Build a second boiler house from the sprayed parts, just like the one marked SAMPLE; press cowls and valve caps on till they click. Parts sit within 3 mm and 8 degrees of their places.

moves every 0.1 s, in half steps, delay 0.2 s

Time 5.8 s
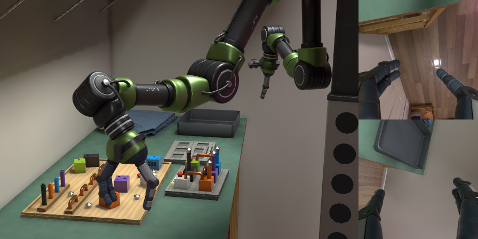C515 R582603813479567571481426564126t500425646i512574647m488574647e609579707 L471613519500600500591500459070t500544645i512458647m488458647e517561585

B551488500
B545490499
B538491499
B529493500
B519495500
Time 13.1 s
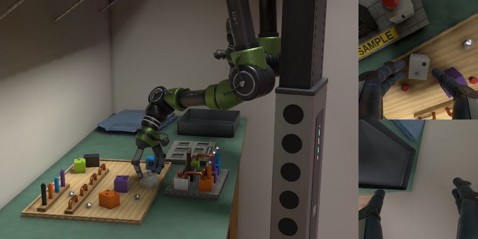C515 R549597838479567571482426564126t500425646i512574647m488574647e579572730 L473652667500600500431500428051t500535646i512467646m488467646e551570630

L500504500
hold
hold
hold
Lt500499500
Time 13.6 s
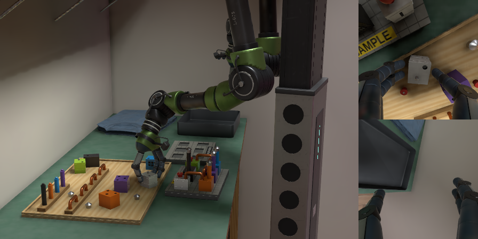C515 R549597838479567571482426564126t500425646i512574647m488574647e579572730 L473654668500600500431500428051t500535646i512467646m488467646e550570631

Lt500495499i500503500m500503500
L503498497t500497500
Lt500495500i500505500m500505500
Lt500496500i500505500m500505500
Lt500495500i500505500m500505500
L500500500t500495500i500505500m500505500
Lt500495500i500505500m500505500
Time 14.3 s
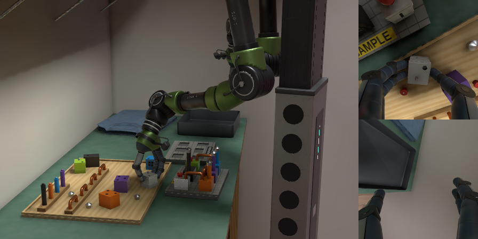C515 R549597838479567571482426564126t500425646i512574647m488574647e579572730 L474654667500600500431500428040t500529645i512472647m488472647e551570630

Lt500501500i500501500m500501500
Lt500495498i500504499m500504499
Lt500489497i500508498m500508498
Lt500484495i500511497m500511497
L502496500i500511497m500511497
L502484501500498500500i500512497m500512497
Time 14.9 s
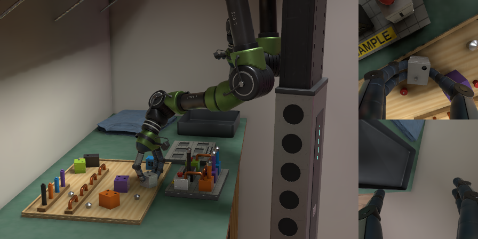C515 R549597838479567571482426564126t500425646i512574647m488574647e579572730 L474654667500600500431500428034t500525645i512475647m488475647e550570630

L503466505500494500500t500486496
L511446520500480500500
L518434537500462500500
L529438559505442503500
L536454576511428503500
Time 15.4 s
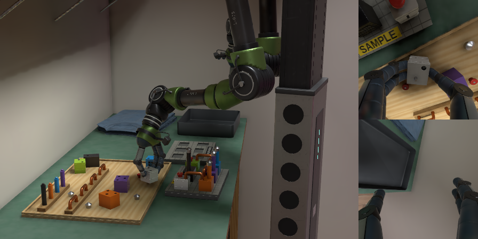C515 R549597838479567571482426564126t500425646i512574647m488574647e579572730 L474650668500600500433500425033t500525645i512475647m488475647e551570630

L544472584518418506500
L545484588524416506500
L546492585531414507500
L546494583536416505500
L543496580540416502500
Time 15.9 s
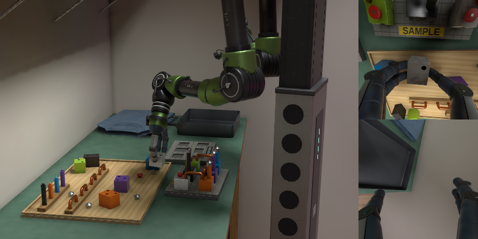C515 R549597838479567571482426564126t500425646i512574647m488574647e579572730 L480642682495600508472506404033t500525645i512475647m488475647e543571630

L540496577541416498500
L539496575537414493500
L537496573532414488500
L537494573524412482500
L537494573518412475500
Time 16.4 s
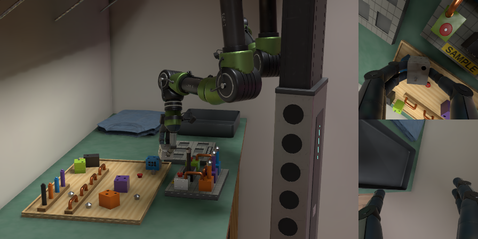C515 R549597838479567571482426564126t500425646i512574647m488574647e579572730 L488641698483595526526529408033t500525645i512475647m488475647e541572630

L538494575511412468500
L536494578504414466500
L537494581495414464500
L538494585486416462500
L541492589482416463500
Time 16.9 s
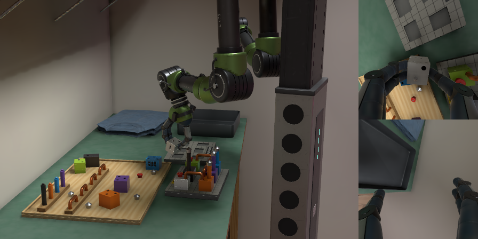C515 R549597838479567571482426564126t500425646i512574647m488574647e579572730 L495640714482595525579529446033t500525645i512475647m488475647e536573635

L542492593479416466500
L544492594481414472500
L545492596484412477500
L547492595488410485500
L546492593493408489500
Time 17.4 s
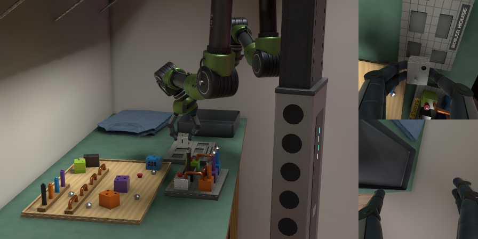C515 R549597838479567571482426564126t500425646i512574647m488574647e579572730 L503639732494600506600506497033t500525645i512475647m488475647e527574650

L546494592497406495500
L546494592501406496500
L545494590501406498500
L545496590504406499500
L543498590502406500500
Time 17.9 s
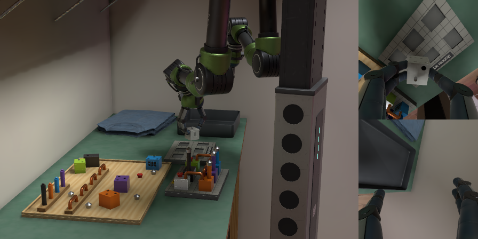C515 R549597838479567571482426564126t500425646i512574647m488574647e579572730 L511638748498600498587502549033t500525645i512475647m488475647e525573659

L543504590504408501500
L540524585502412501500
L538544577504422501500
L529558557504442501500
L519560536504462501500
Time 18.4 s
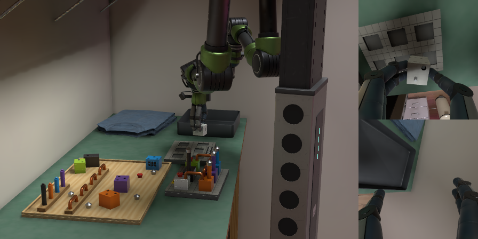C515 R549597838479567571482426564126t500425646i512574647m488574647e579572730 L519640767500600497537503593033t500525645i512475647m488475647e526572666

L511544518
hold
hold
hold
hold
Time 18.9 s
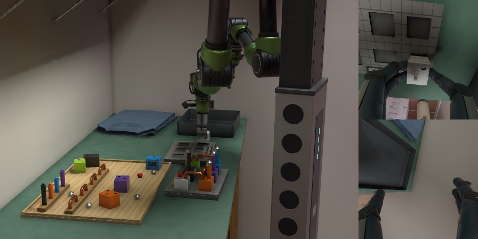C515 R549597839479567571482426564126t500425646i512574647m488574647e579572730 L523649773500600498516502599033t500525645i512475647m488475647e527570673

hold
L500502498
L497506497
L497512497
L499518496
L499520496
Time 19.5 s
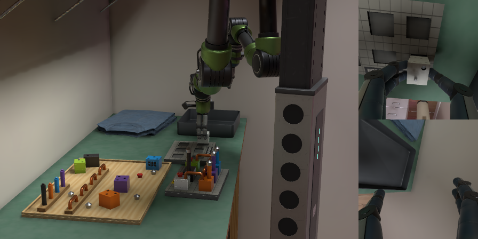C515 R549597839479567571482426564126t500425646i512574647m488574647e579572730 L522649773500600499516501599033t500525645i512475647m488475647e527570673

L501520498
Lt500487496i500513496m500513496
hold
hold
hold
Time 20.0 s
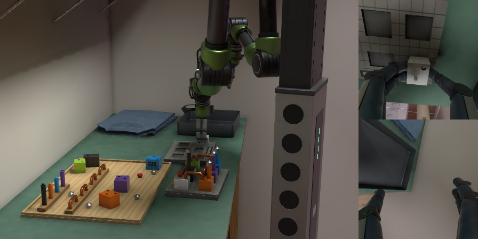C515 R549597839479567571482426564126t500425646i512574647m488574647e579572730 L522653773500600499516501599033t500525645i512475646m488475646e527570675

Lt500490498i500509498m500509498
Lt500496499i500503499m500503499
Lt500501500i500499500m500499500
Lt500502500i500498500m500498500
Lt500503500i500497500m500497500
Lt500503500i500497500m500497500
hold
Lt500502500i500498500m500498500
L500496498t500502500
L500482498i500499500m500499500
L499462496
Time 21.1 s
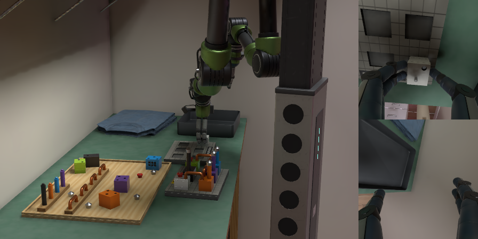C515 R549597839479567571482426564126t500425646i512574647m488574647e579572730 L522654773500600499516501599042t500530645i512471646m488471646e527570675

L489434490500498500500
L474416480
L435424455500494500500
L398442431500490500500t500505500i500495500m500495500
L366468410500488500500t500506500i500493500m500493500
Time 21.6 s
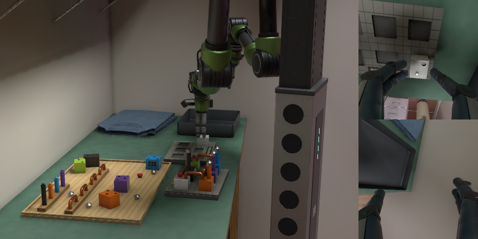C515 R549597839479567571482426564126t500425646i512574647m488574647e579572730 L521646772500600499516501599044t500531645i512470646m488470646e527571672

L351484401500486500500i500494500m500494500
L344494397500486502500
L344498395500486502500
L344500395499486502500
L344502395499486502500
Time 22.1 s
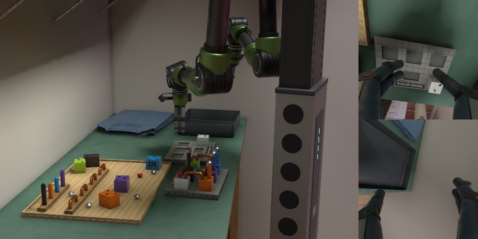C515 R549597838479567571482426564126t500425646i512574647m488574647e579572730 L497638757501600500508500600056t500537645i512464646m488464646e525573659

L344502395499486502500
L342502396500486500500
L342502396500486500500
L342500396500486500500
L342500396499486502500
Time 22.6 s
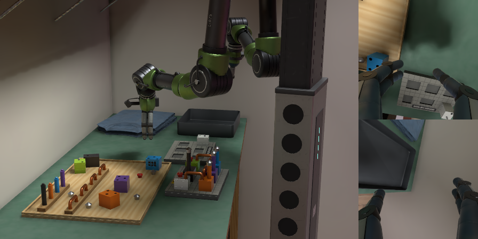C515 R549597838479567571482426564126t500425646i512574647m488574647e579572730 L470639739500600500500500600056t500537645i512464646m488464646e522573655

L343500393499486502500
L344500395499486502500
L344500395499486502500
L354510405500488502500
L373524414500488502500
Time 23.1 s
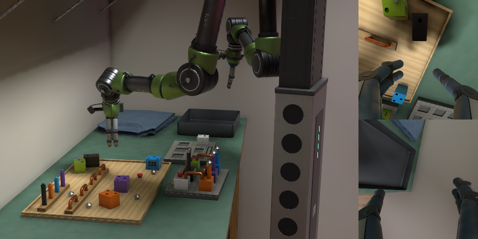C515 R549597838479567571482426564126t500425646i512574647m488574647e579572730 L436639718501600500490500599056t500537645i512464646m488464646e511572657

L408536437
L444542458
L472532480
L491518490498498500500
hold
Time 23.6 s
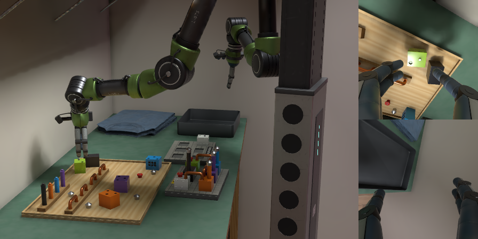C515 R549597838479567571482426564126t500425646i512574647m488574647e579572730 L413644703500600501483499599056t500537645i512464646m488464646e495567658

hold
hold
hold
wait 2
L502498501
hold
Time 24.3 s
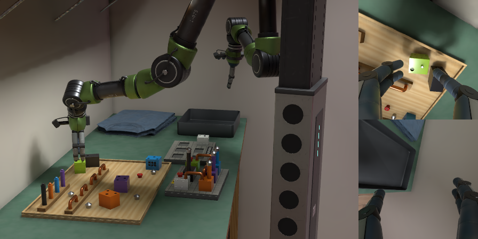C515 R549597838479567571482426564126t500425646i512574647m488574647e579572730 L411646701500600500482500598056t500537645i512464646m488464646e493566658

hold
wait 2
L501510498
L501524498500502502500
L501534498
L501538498
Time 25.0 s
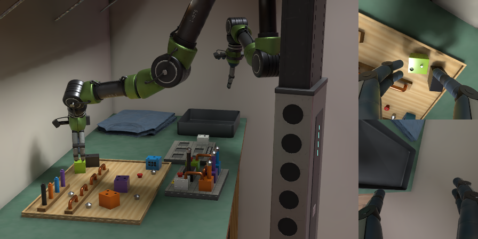C515 R549597838479567571482426564126t500425646i512574647m488574647e579572730 L411647702500600500482500598056t500537645i512464646m488464646e493566659

L500532500
L500524500
L502514500
hold
hold
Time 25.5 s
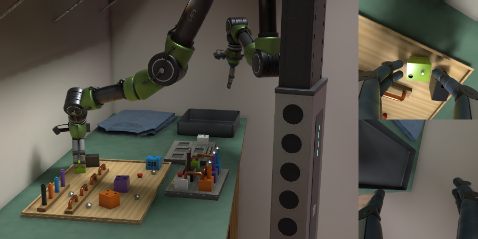C515 R549597838479567571482426564126t500425646i512574647m488574647e579572730 L411653702500600500483500599056t500537645i512464646m488464646e491565659

hold
hold
L501500498
L501502498t500496500i500503500m500503500
Lt500497500
Lt500495500i500505500m500505500
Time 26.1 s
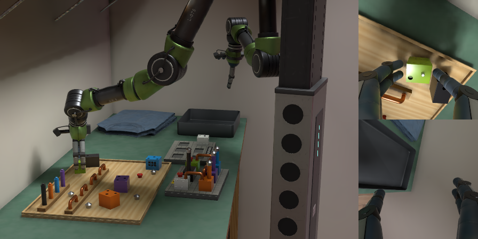C515 R549597838479567571482426564126t500425646i512574647m488574647e579572730 L411654702499600500483500599056t500537645i512464646m488464646e490565659

Lt500495500i500505500m500505500
Li500505500m500505500
Lt500496500i500505500m500505500
Lt500496500i500505500m500505500
Lt500501500i500505500m500505500
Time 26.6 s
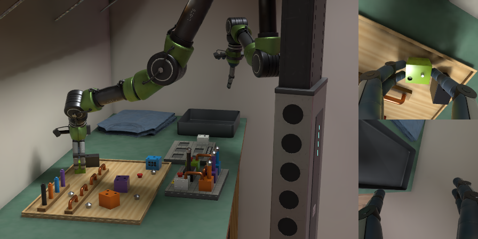C515 R549597838479567571482426564126t500425646i512574647m488574647e579572730 L411655701499600500483500599044t500531645i512470647m488470647e490564659

Lt500496499i500503499m500503499
Lt500490497i500506498m500506498
Lt500483495i500509497m500510497
L502498500i500510498
L502496500i500511497m500511497
L502482500i500512497m500512497
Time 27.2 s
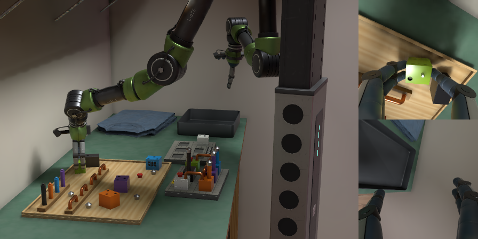C515 R549597838479567571482426564126t500425646i512574647m488574647e579572730 L411655701499600500483500599039t500529644i512472646m488472646e490564659

L506462500500502500500t500486497
L517436504500508500500
L537414509500520500500
L575406520500538500500
L615410531500558498500
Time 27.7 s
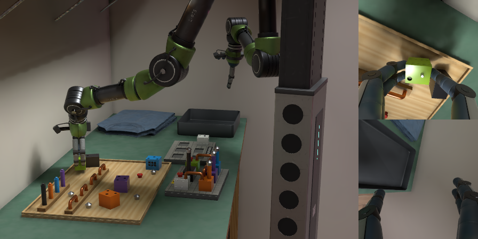C515 R549597838479567571482426564126t500425646i512574647m488574647e579572730 L412650702499600500484500599039t500528645i512472646m488472646e493566659

L646432539500574498500
L662454546500584498500
L671476548500588498500
L673488549500590498500
L673494549500590498500
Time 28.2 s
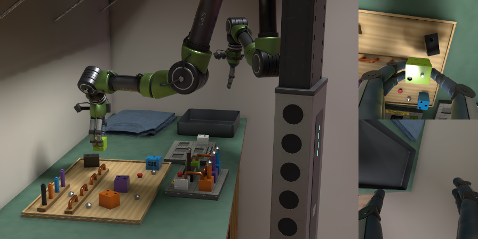C515 R549597838479567571482426564126t500425646i512574647m488574647e579572730 L432635708499600500520500598039t500528645i512472646m488472646e508571656

L673496549500592498500
L675498549500592498500
L675498549500592498500
L675500549500590498500
L675502549500590498500
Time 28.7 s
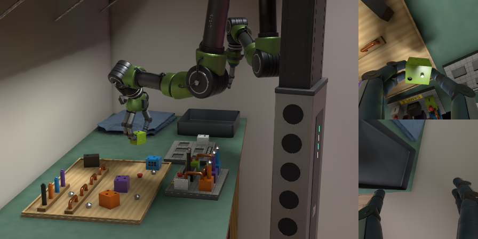C515 R549597838479567571482426564126t500425646i512574647m488574647e579572730 L461634717499600500567501574039t500528645i512472646m488472646e521573653

L675516549500590498500
L671532548500590498500
L653556542501580498500
L629576536501568498500
L593580524501548498500
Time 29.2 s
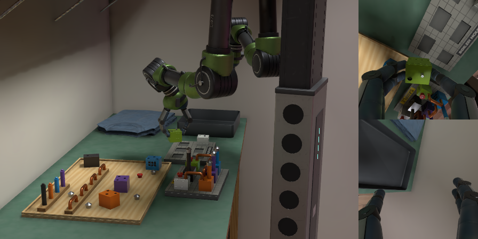C515 R549597838479567571482426564126t500425646i512574647m488574647e579572730 L498635727498600499599502517039t500528645i512472646m488472646e527574651

L557574512501530498500
L528550505
L513528501
hold
hold
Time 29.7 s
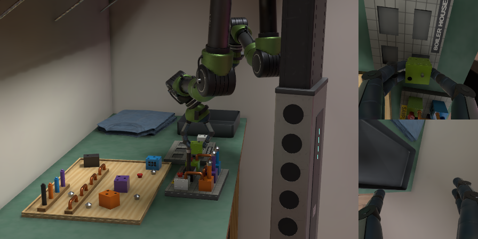C515 R549597838479567571482426564126t500425646i512574647m488574647e579572730 L515648732498600500599502486039t500528645i512472646m488472646e526574655

hold
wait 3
L501500496
hold
hold
hold
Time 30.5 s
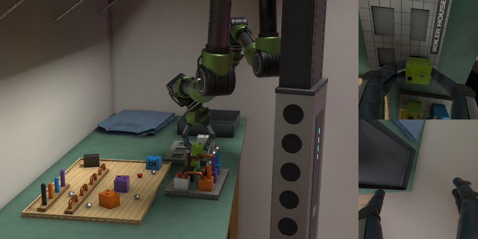C515 R549597838479567571482426564126t500425646i512574647m488574647e579572730 L516650732499600500599501484039t500528645i512472646m488472646e526574656

L500502500
L502504500
L502508501
L502512500
L502516500
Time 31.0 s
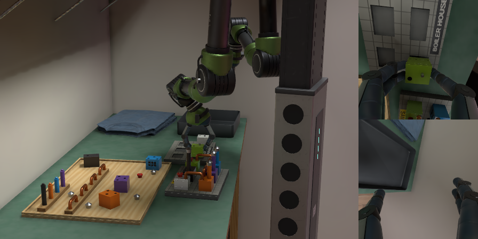C515 R549597838479567571482426564126t500425646i512574647m488574647e579572730 L516651732499600500599501484039t500528645i512472646m488472646e526574656

L500516498
L501512498
hold
hold
hold
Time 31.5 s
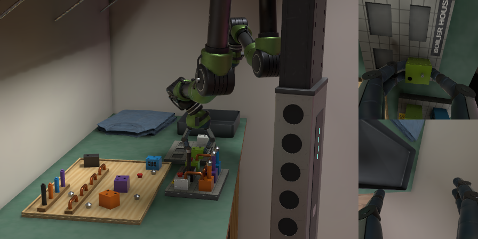C515 R549597838479567571482426564126t500425646i512574647m488574647e579572730 L516654732499600500599501484039t500528645i512472646m488472646e526573657

Lt500490497i500509498m500509498
Lt500497499i500503499m500503499
Lt500501500i500499500m500499500
Lt500502500i500498500m500498500
Lt500503500i500497500m500497500
Lt500503500i500497500m500497500
Li500497500
Lt500502500m500498500
L500496498
L500482498t500502500
L500462498500498500500t500502501
L491436496500494500500t500501501
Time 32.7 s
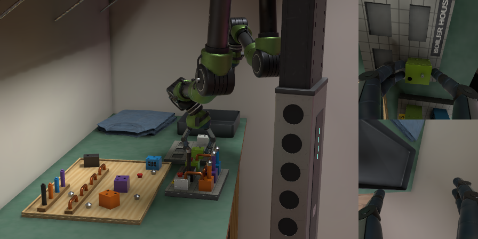C515 R549597838479567571482426564126t500425646i512574647m488574647e579572730 L516654732499600500599501484049t500533645i512467646m488468646e526573657

L474418494500484500500
L437424487500464500500
L399440482500442500500
L370466475500426500500t500495499i500503500m500503500
L353482473500418500500t500499500i500500501m500500501
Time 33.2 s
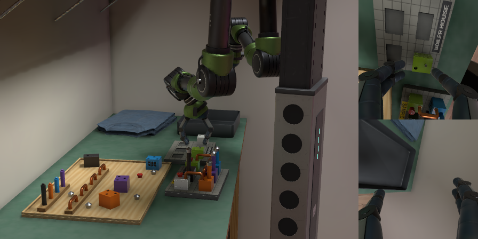C515 R549597838479567571482426564126t500425646i512574647m488574647e579572730 L512643732499600501600501491050t500534646i512467646m488467646e527574654

L349494472498414500500t500494499i500504500m500505500
L347498473500414500500t500501500i500500501m500500501
L347500473500412500500i500501500m500500499
L344500471500412502500i500499500m500498500
L344500471500412502500m500499500
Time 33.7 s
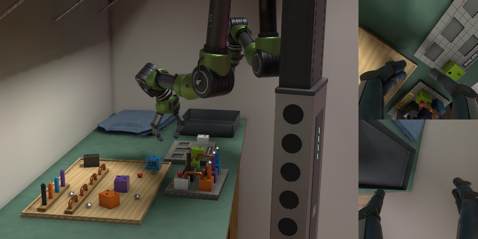C515 R549597838479567571482426564126t500425646i512574647m488574647e579572730 L485638728500600500591500542044t500530645i512469647m488470647e524574654

L344500471499412502500
L346500471499412502500
L345500473500412502500
L345500473500412502500
L347502475500414502500
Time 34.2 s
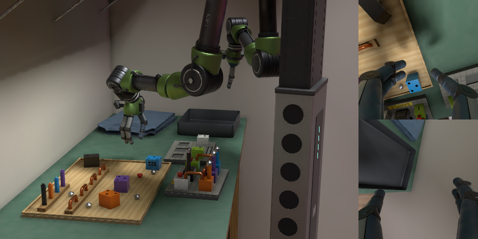C515 R549597838479567571482426564126t500425646i512574647m488574647e579572730 L455639723501600499552500585047t500533645i512469647m488468647e515572657

L357514474500420502500
L373526478500428502500
L407538482500446502500
L439542489499464504500
L469534493
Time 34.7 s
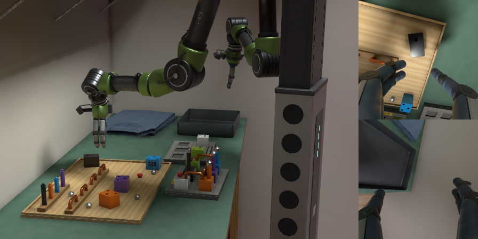C515 R549597838479567571482426564126t500425646i512574647m488574647e579572730 L427640718501600500499500600047t500533645i512469647m488468647e502569661

hold
hold
hold
L502500500500500500500
hold
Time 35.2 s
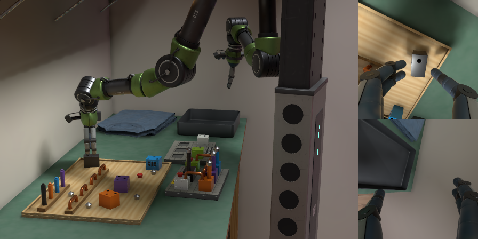C515 R549597838479567571482426564126t500425646i512574647m488574647e579572730 L419646716500600500483500599047t500533645i512469647m488468647e497567663

hold
L502512500
L504524499502500500500
L504536499
L504538499
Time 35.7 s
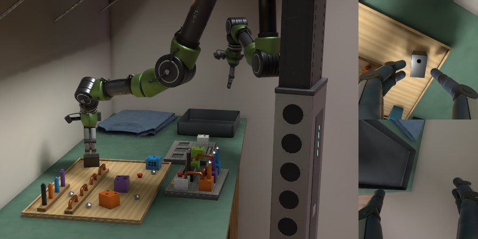C515 R549597838479567571482426564126t500425646i512574647m488574647e579572730 L419647716500600500483500599047t500533645i512469647m488468647e497567663

L502534500
L502526500
L501516498
hold
hold
